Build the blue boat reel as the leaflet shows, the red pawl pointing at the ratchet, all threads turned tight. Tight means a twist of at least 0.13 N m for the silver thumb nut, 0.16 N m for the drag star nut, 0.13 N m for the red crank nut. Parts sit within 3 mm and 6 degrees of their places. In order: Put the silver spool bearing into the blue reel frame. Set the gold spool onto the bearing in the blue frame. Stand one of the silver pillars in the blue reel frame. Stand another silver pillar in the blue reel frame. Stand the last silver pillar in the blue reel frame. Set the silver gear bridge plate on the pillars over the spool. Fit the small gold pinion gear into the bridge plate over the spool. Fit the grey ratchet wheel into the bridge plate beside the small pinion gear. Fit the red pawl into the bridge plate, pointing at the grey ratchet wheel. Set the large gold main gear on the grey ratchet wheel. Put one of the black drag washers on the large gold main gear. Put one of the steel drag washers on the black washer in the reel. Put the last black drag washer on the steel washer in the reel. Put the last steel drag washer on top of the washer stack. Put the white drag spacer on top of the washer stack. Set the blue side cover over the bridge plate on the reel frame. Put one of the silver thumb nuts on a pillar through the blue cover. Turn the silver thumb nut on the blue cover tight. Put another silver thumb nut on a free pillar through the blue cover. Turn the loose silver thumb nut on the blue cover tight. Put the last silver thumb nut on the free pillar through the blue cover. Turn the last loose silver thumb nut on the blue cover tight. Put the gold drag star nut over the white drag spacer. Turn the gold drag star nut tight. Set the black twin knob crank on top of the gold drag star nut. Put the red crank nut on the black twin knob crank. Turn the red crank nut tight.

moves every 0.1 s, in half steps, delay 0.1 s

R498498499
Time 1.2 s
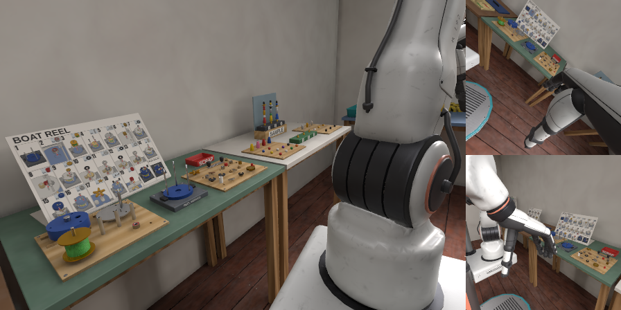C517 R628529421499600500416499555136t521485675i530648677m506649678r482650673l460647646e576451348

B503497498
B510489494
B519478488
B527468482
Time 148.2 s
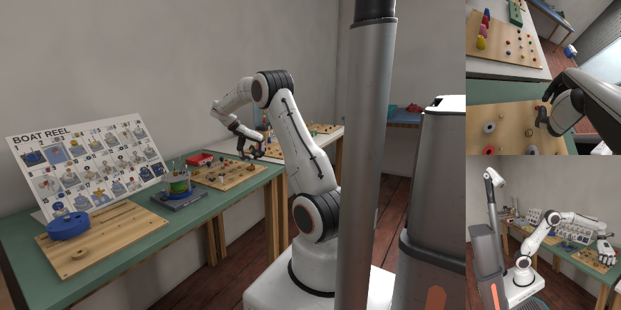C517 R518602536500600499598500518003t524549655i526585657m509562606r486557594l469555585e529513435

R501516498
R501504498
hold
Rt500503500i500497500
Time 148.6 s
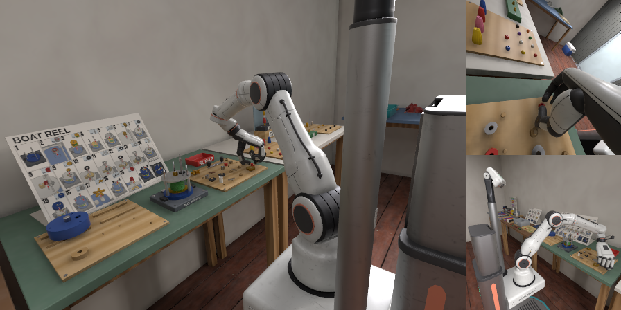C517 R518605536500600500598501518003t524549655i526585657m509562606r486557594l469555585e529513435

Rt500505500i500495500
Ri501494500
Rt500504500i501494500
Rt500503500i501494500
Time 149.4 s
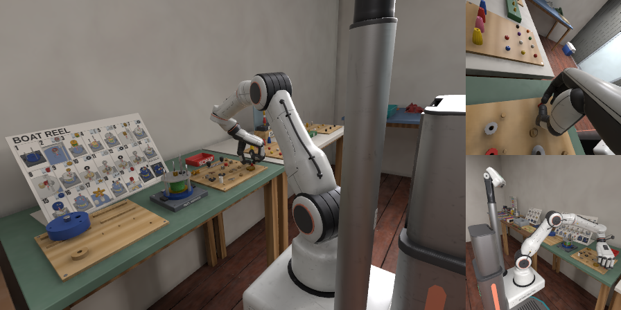C517 R518605536500600500598501518000t524553654i526578656m509561602r486557591l470556581e529513435

Rm500500495r500500496l500501497
Rm500500496r500500496l500501497
R501496498m500500496r500501496l500501497
R499482498
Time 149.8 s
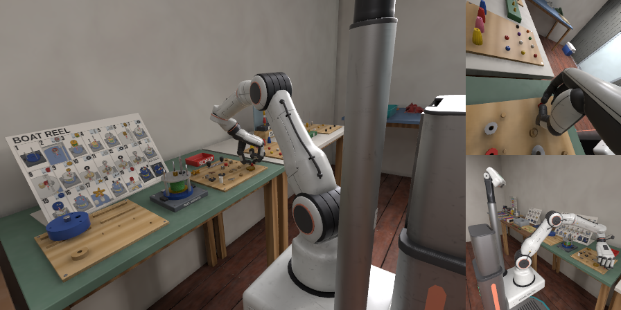C517 R518605536500600500598501518000t525553654i527578657m509561596r486557586l470557578e529513435

R499468498500494500500i500496498m500501498r500502498
R498464499500478500500
R496470499500462500500
R492478502502442499500
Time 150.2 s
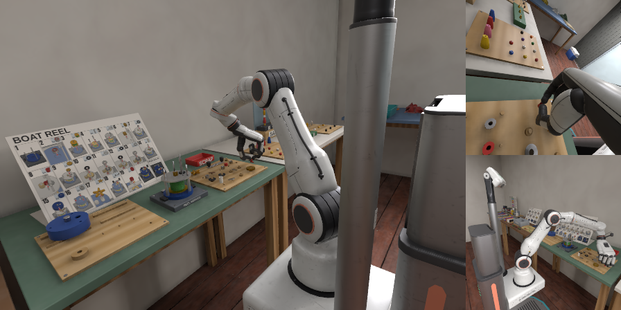C517 R517599536500600499595501533000t525554654i526579657m509562594r486559584l470557577e531509430

R490482503502428499500
R490486501501424502500
R488490502501420502500
R488494502502422501500
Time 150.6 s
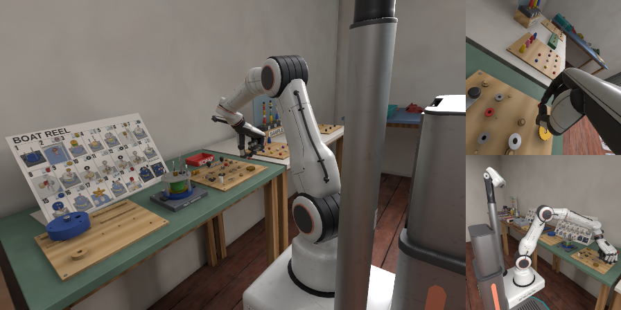C517 R515596537500600498562501578000t525554654i526579657m509562594r486559584l470557577e537502418

R490494501503422503500
R492496500503432503500
R492498502503440503500
R492500502501446504500
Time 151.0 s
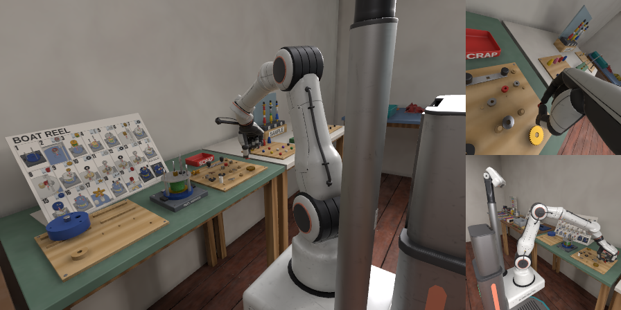C517 R512596538501600499514501599000t525554654i526579657m509562594r486559584l470557577e543499412

R494498502501452502500
R496498501501456502500
R496500501501458504500
R496502501501458504500
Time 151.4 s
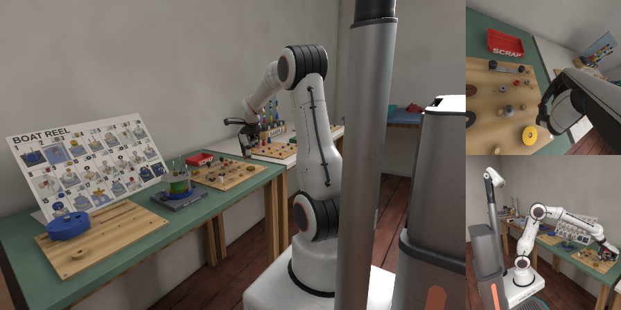C517 R511596538501600499479501598000t525554654i526579657m509562594r486559584l470557577e545499412

R494502502501458502500
R494502502501458502500
R494502502499458502500
R494502502499454504500
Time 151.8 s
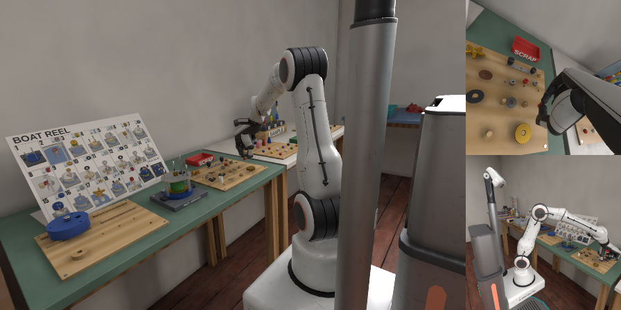C517 R510597539501600499449501586000t525554654i526579657m509562594r486559584l470557577e546500417

R490504503499448504500
R490506503499446502500
R490510503499438502500
R490514503499428502500
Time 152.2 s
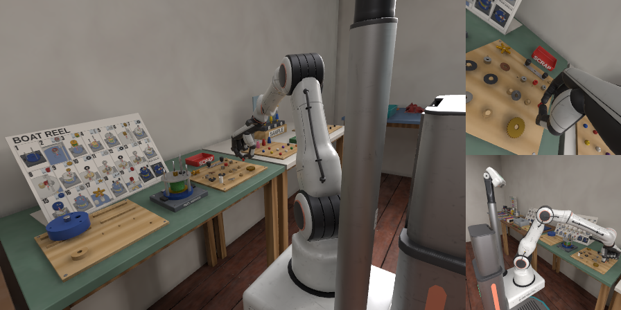C517 R508598540500600500418501557000t525554654i526579657m509562594r486559584l470557577e547504427

R490516503499434502500
R492518502499448502500
R494522500499468502500
R498524499496486501500
